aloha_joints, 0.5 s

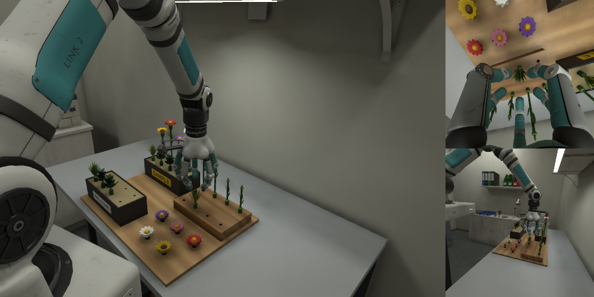R joints -9 39 99 0 43 9, 608 89 143, 0 0 -100, 100 0 0, 53, tips 0 -34 146, 33 -11 146, 20 28 146, -20 28 146, -33 -10 146. Torso joints 748. Camera -31 -311 589, 82 40 -41, 46 -89 4
[-0.158, 0.674, 1.722, 0.005, 0.747, 0.155, 0.34, 0.000, -0.034, 0.146, 0.033, -0.011, 0.146, 0.020, 0.028, 0.146, -0.020, 0.028, 0.146, -0.033, -0.010, 0.146, 0.748]

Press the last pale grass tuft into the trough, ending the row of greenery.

[-0.160, 0.697, 1.720, 0.001, 0.724, 0.160, 0.34, 0.000, -0.034, 0.146, 0.032, -0.011, 0.146, 0.020, 0.027, 0.146, -0.020, 0.027, 0.146, -0.032, -0.011, 0.146, 0.747]
